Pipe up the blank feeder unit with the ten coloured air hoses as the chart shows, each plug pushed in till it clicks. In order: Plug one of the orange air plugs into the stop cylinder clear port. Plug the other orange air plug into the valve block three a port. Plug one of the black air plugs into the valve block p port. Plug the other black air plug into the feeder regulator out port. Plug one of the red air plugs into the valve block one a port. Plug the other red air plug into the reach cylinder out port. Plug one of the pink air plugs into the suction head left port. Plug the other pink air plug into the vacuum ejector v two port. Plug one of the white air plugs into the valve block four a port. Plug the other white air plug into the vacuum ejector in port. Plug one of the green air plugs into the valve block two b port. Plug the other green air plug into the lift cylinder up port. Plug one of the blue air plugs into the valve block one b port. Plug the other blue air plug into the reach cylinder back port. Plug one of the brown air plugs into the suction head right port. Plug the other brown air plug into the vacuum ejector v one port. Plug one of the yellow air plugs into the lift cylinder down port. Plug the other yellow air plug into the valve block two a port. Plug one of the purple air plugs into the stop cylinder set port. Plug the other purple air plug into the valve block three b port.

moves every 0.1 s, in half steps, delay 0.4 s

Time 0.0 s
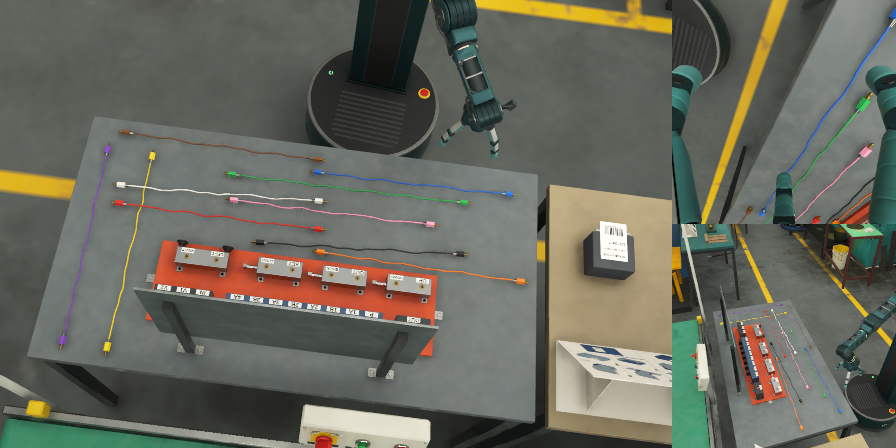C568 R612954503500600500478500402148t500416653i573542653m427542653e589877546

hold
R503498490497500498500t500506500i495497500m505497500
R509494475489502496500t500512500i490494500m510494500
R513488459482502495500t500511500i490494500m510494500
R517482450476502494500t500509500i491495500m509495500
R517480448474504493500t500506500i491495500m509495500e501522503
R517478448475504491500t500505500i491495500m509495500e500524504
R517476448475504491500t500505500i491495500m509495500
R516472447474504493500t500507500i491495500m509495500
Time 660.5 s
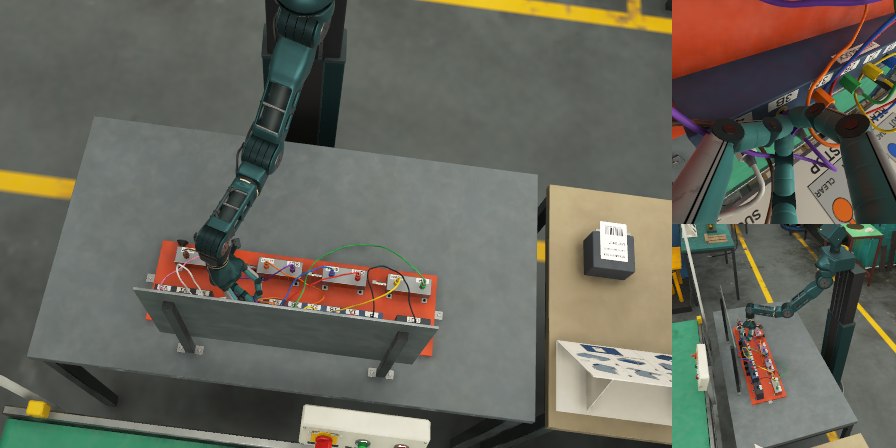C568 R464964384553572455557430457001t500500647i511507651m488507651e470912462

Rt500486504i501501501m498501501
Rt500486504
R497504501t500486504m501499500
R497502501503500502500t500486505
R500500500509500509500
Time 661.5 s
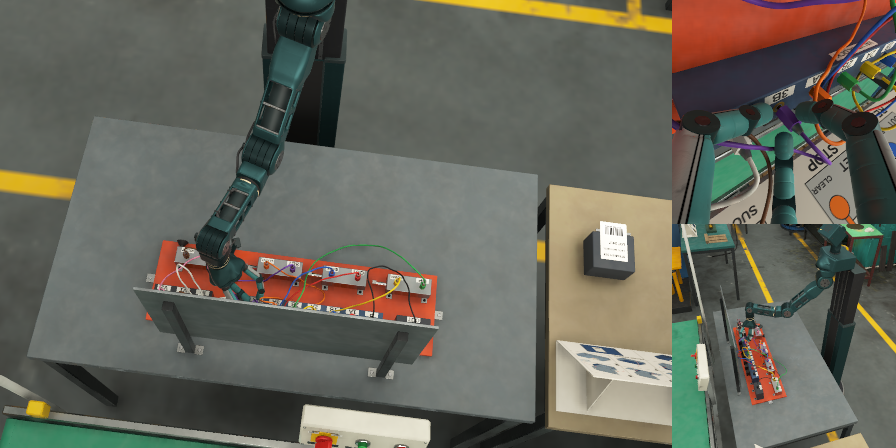C568 R464962383550575457560434454025t500479652i518510653m482510652e472911460

R508494493518500521500
R507494495515500518500t500500499
Rt500501499
hold
hold
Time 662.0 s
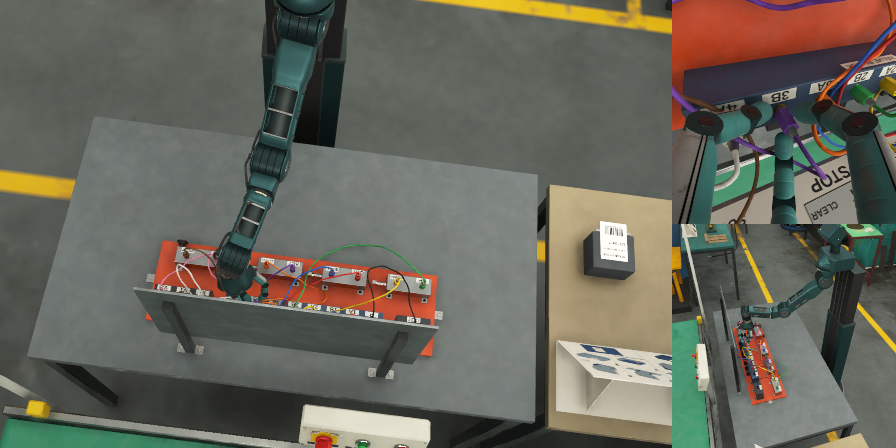C568 R466962382532591474572459445025t500478653i517510652m482510652e477903450

Rt500505500i496498500m504498500
hold
R501500498t500505500i496498500m504498500
Rt500505500i496498500m504498500
Rt500505500i496498500m504498500
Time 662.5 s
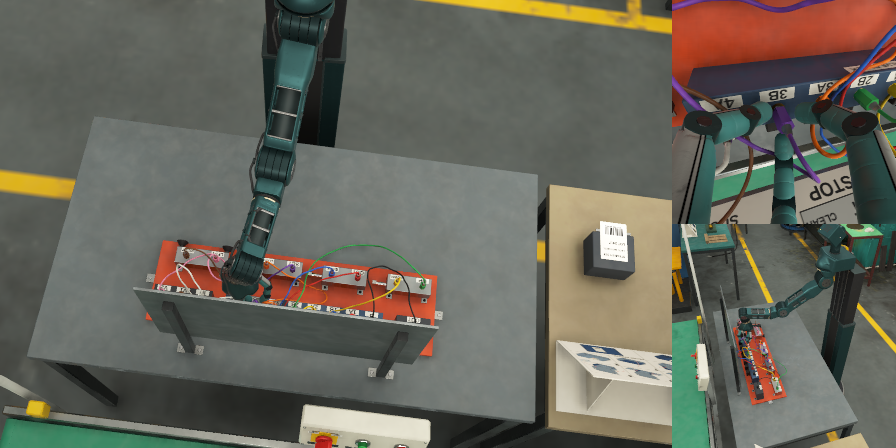C568 R466962382527594479575466443025t500479653i517510652m482510652e479901448

Rt500501500i496497500m504498500
Rt500502499i498499499m502499499
Rt500512494i486492492m514492492
Rt500522488i475486482m524486483
Rt500527484i469482475m531482476
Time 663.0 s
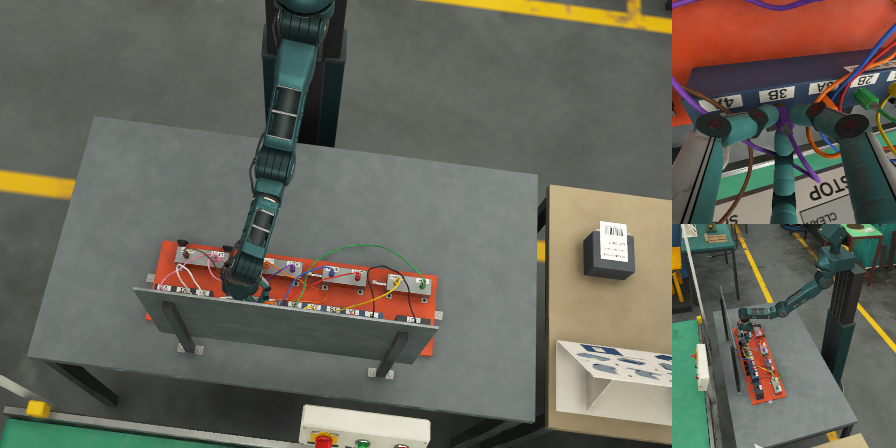C568 R466962382527594479575466443013t500486653i513507653m487507653e479901448

R500500500502498501500
R503502499503498504500
R504506497
R504512497
R504516497
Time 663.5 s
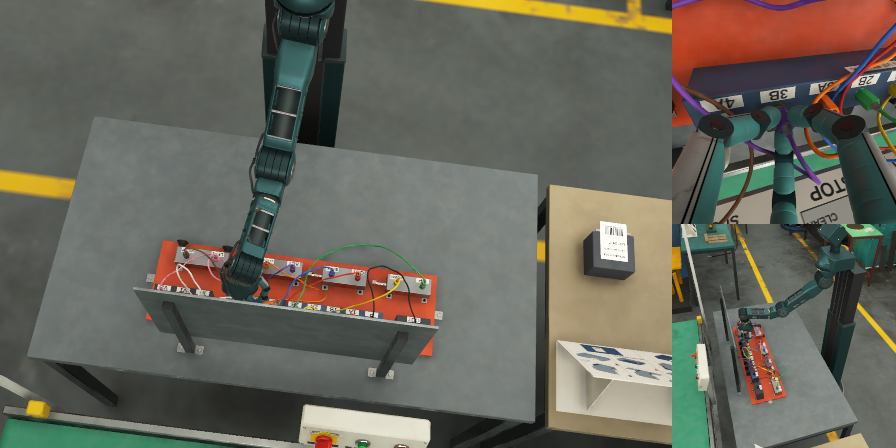C568 R466962382527594480575467443008t500488652i511506652m489506652e479900448

R504520497
R504524497
R505526498
R505526498
hold
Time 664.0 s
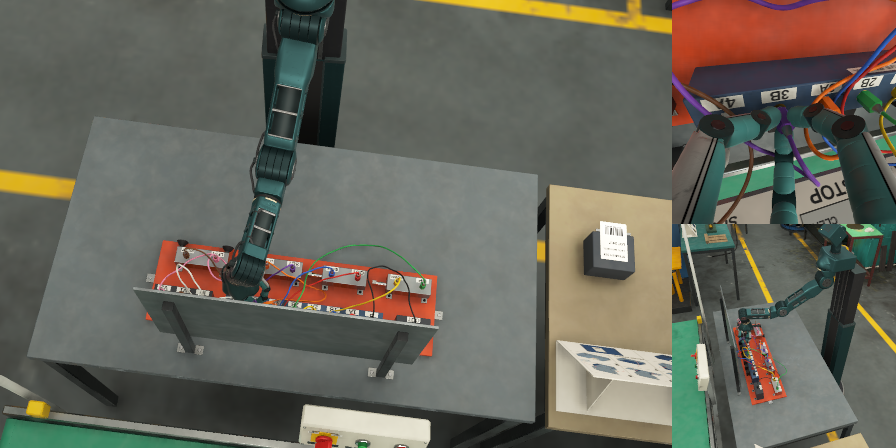C568 R466963382525595480576468443008t500488652i511506652m489506652e479899447

R504516497
R504508497
R504502497
R503498499
R503496499
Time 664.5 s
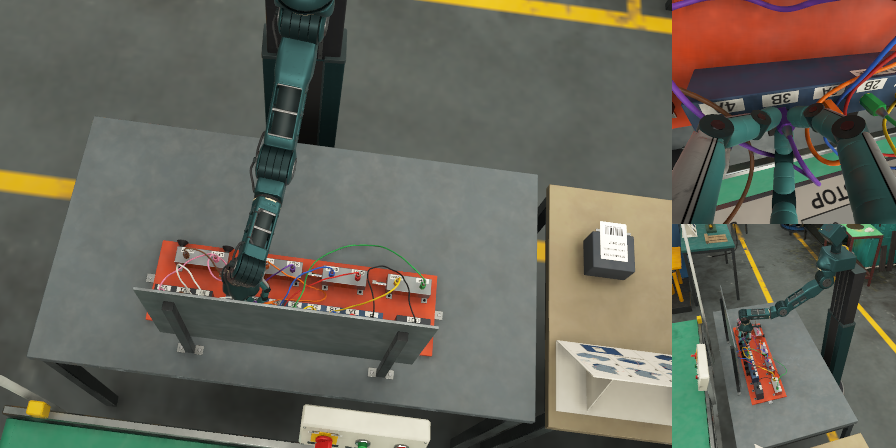C568 R466964382525595480576468443008t500488652i511506652m489506652e479899447

hold
R503496499
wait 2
R501502498
R503506499t500524485i471483477m529483477
R503506499t500517489i478487484m522487484
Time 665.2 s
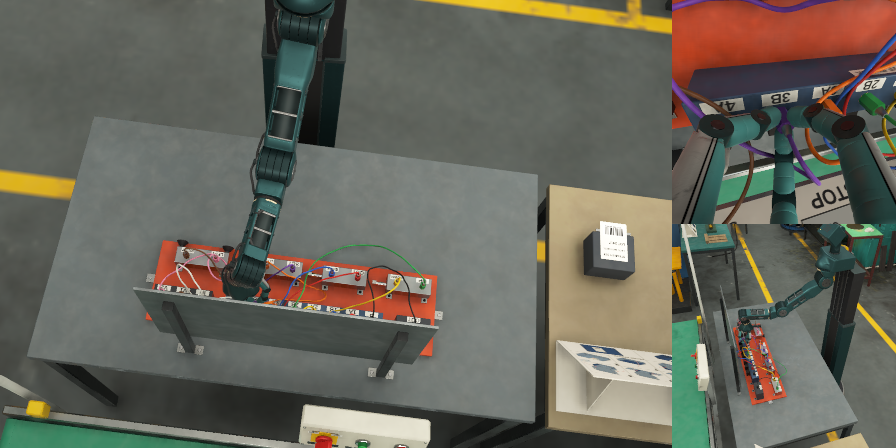C568 R466963382525595481576468443008t500488652i511506652m489506652e479900447

Rt500503497i494497495m506496495
Rt500493500i506503500m495503500
Rt500491501i508504501m493504501
Rt500491501i508505501m492504501
Rt500492502i505503501m495503501
R499504502t500493502i501501500m498501500
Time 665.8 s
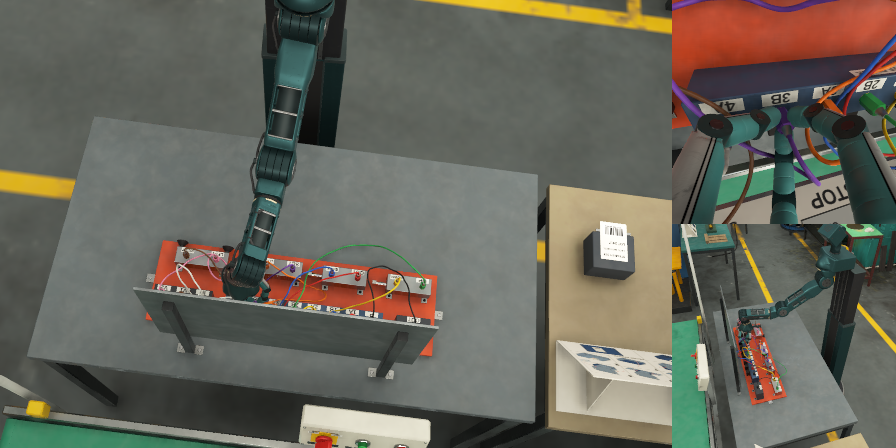C568 R467964381525595480576468443010t500487651i511507651m488507651e479900447

Rt500493502
Rt500493503m501500500
Rt500493503
hold
Rt500492503
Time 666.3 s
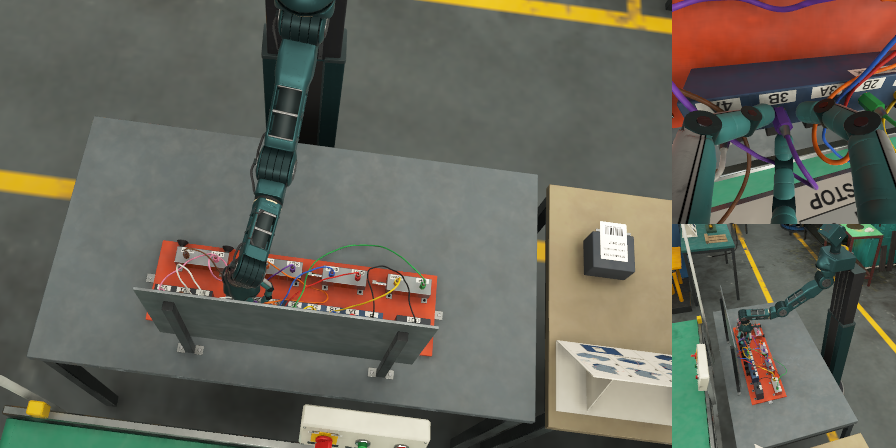C568 R467964381525595480576468443024t500481651i518511652m482511652e479899447

R498502503t500489503i502501500m498501500
R493486508t500488504
R486466513500502500500
R486454517493502501500t500498501
R489452524485500503500t500505498
R493462528476500507500t500507498
R496468528468500508500
R497470537464500507500
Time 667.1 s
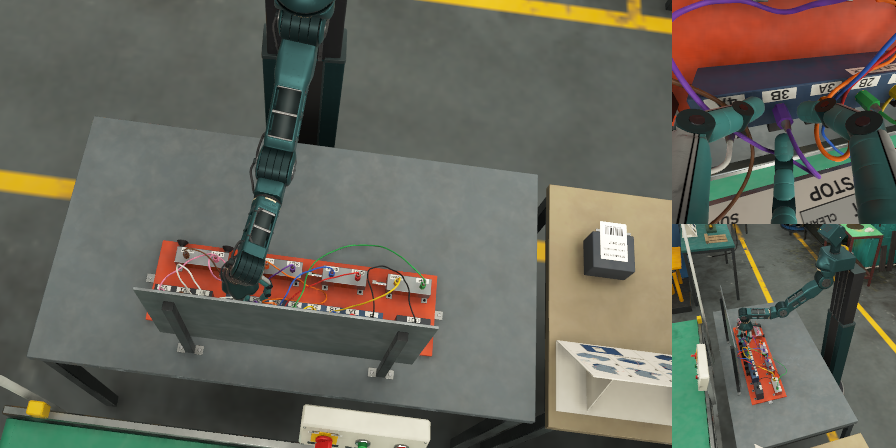C568 R465959383525595479575468443034t500469655i520511652m480511652e479903450

R499464552462500511500
R501460572465500517500
R505458585473498524500t500499499i502501500m498501500
R510460597480498528500
R512466603485498531500t500498500i502501500m497501500
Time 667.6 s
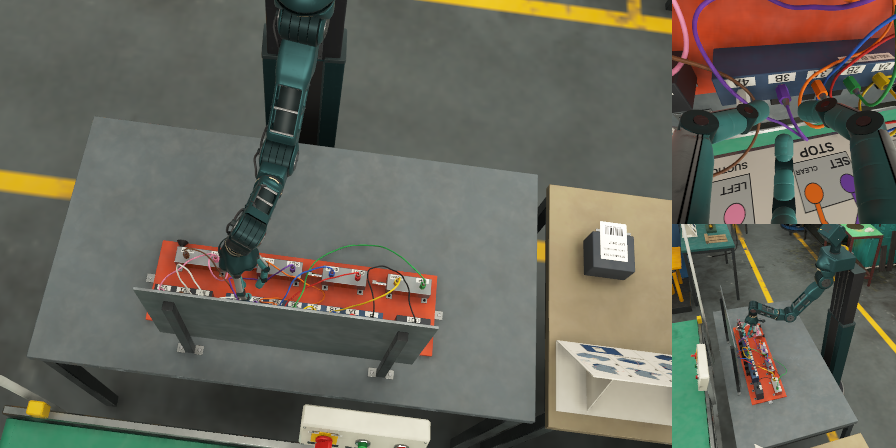C568 R463948390519587455578459453030t500476653i520512652m480512652e482920469

R513474596487500527500t500492500i506504500m494504500
R511480584488500521500t500496500i503502500m497502500
R508486564490500513500t500493500i507504500m494504500
R505492544494500506500t500490500i509505500m491505500
R502498522496500503500t500488500i511506500m489506500
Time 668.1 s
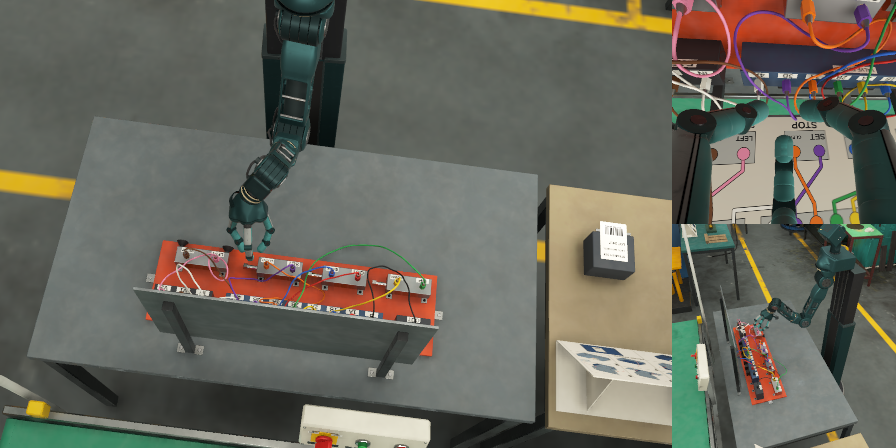C568 R465938414500578437587469462034t500475652i522513652m478513652e490932495

R501500507
hold
hold
hold
hold
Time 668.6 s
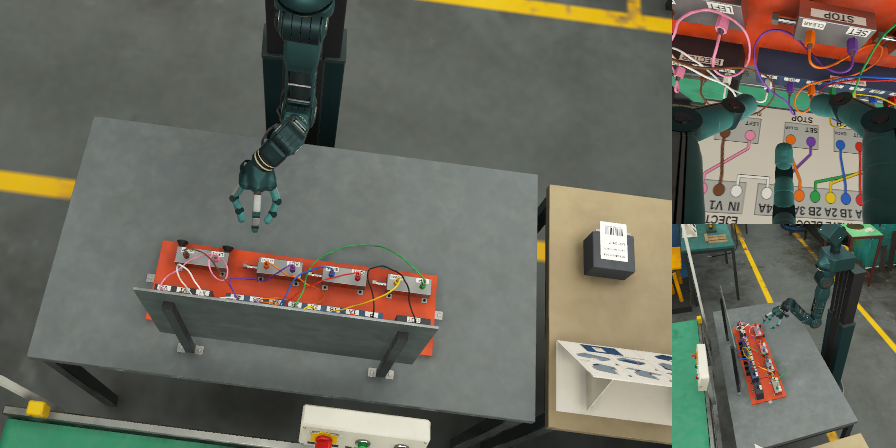C568 R466935427493573432589474464062t500460652i534520652m466519652e493933507

hold
hold
hold
hold
hold
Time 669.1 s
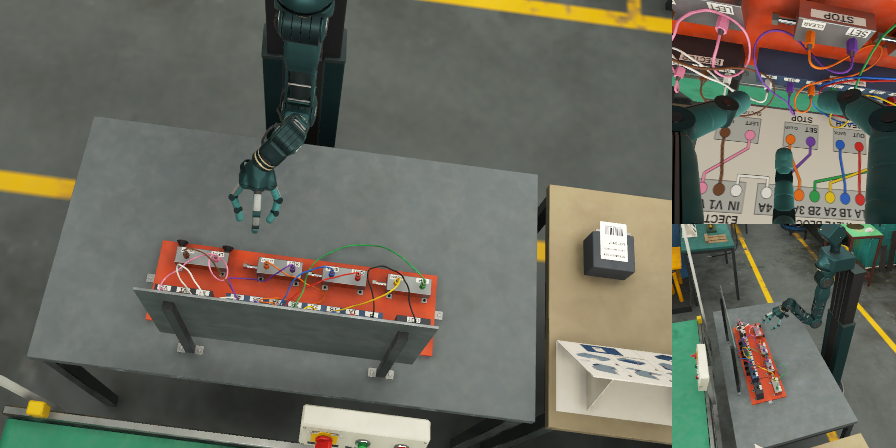C568 R466935427493573432589474464068t500458652i537521652m464521652e493933507

hold
hold
hold
hold
hold
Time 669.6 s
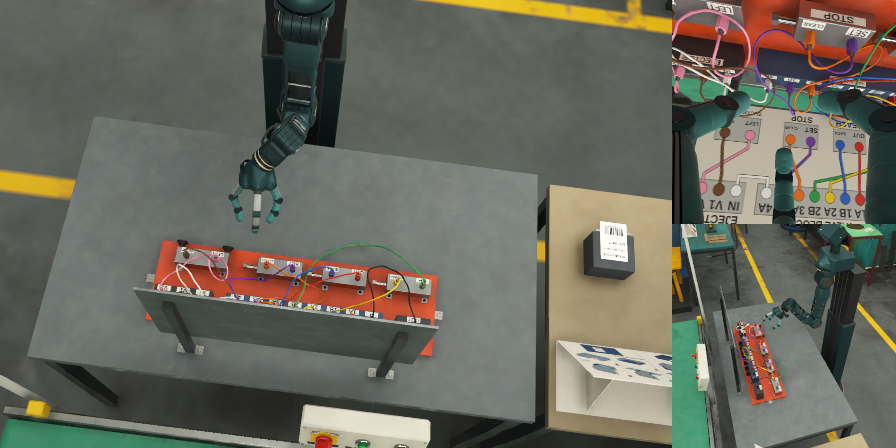C568 R466935427493573432589474464068t500458652i537521652m464521652e493933507

done
